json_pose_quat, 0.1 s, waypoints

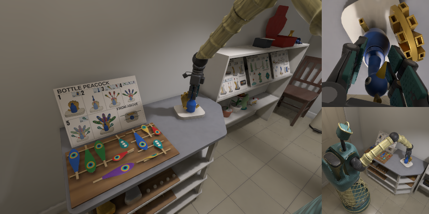R 858 -433 931, 1 1 -100, 59 -81 0, 36. Base. Camera 204 158 1376, 74 -40 -54, -45 -89 4
{"arm": {"position": [0.858, -0.433, 0.931], "rotation": [0.002, -0.950, -0.312, -0.008], "gripper": 0.036}, "base": [0.000, 0.000, 0.000]}

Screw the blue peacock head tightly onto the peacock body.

{"arm": {"position": [0.858, -0.433, 0.935], "rotation": [0.002, -0.948, -0.317, -0.008], "gripper": 0.039}}
